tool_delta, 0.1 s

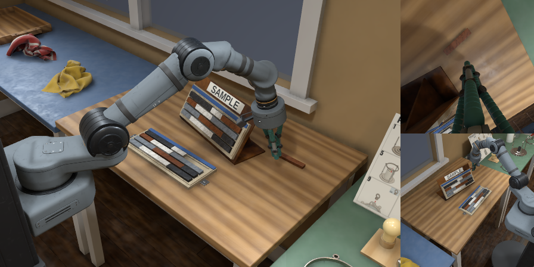R 257 816 1073, 25 97 3, 74 -17 -65, 2. Base. Camera 875, 1 57 82, 100 -1 0

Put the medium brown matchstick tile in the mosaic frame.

R545511518500509492498
